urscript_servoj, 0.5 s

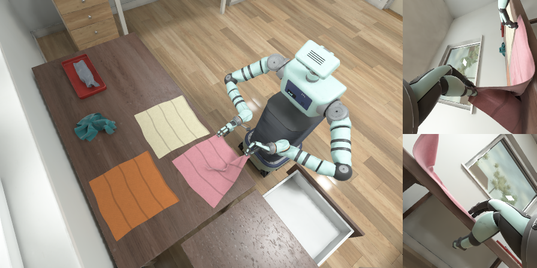R joints 57 43 -62 114 -2 -92 115, 603 -100 781, 71 0 -70, 70 0 71, 66, tips 13 0 104, 18 79 105, 4 79 105. L joints 77 67 -74 123 -19 -60 82, 619 112 911, 95 1 -32, -22 75 -63, 0, tips 12 -36 105, 16 -45 106, 4 -39 106. Torso joints 122. Base. Camera 1138 345 1965, -32 -38 -87, -82 57 5
servoj([0.9893, 0.7547, -1.0831, 1.9948, -0.0264, -1.6017, 2.0052]) # right
rq_move(46) # right
set_thumb([0.013, 0.000, 0.104]) # right
set_index([0.018, 0.079, 0.105]) # right
set_middle([0.004, 0.079, 0.105]) # right
servoj([1.3366, 1.1675, -1.2964, 2.1387, -0.3387, -1.0415, 1.4342]) # left
rq_move(255) # left
set_thumb([0.012, -0.036, 0.105]) # left
set_index([0.016, -0.045, 0.106]) # left
set_middle([0.004, -0.039, 0.106]) # left
set_torso([0.122])
set_base([0.000, 0.000, 0.0000])

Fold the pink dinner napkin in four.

servoj([0.9894, 0.7538, -1.0846, 1.9902, -0.0208, -1.5968, 2.0044]) # right
rq_move(56) # right
set_thumb([0.013, 0.000, 0.105]) # right
set_index([0.018, 0.075, 0.106]) # right
set_middle([0.004, 0.076, 0.105]) # right
servoj([1.5360, 1.1262, -1.4247, 2.1302, -0.2167, -0.9847, 1.1687]) # left
set_thumb([0.014, -0.056, 0.098]) # left
set_index([0.016, -0.032, 0.101]) # left
set_middle([0.004, -0.033, 0.103]) # left
set_base([0.000, 0.000, 0.0001])
